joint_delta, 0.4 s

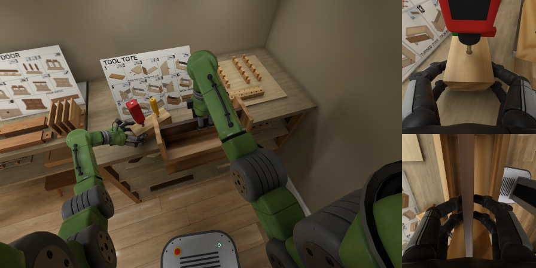R joints -16 -3 90 25 58 -145 -116, 525 -70 994, 1 0 -100, -98 -18 -1, 9, tips 18 -12 146, 18 13 146, -18 13 145, -18 -12 146. L joints 24 15 25 43 83 -93 28, 635 219 819, 45 -68 -58, -83 -55 0, 63, tips 18 39 146, 18 -40 146, -18 -40 146, -18 39 146. Torso joints 719. Base. Camera 106 -7 1553, 55 -8 -83, -13 -99 0

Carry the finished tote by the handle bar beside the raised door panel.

R500504508490507492506491t500536474i500453463m500453463r500546462 L450550471460498515479485t501461486i500556474m500556475r500446475 B500500500
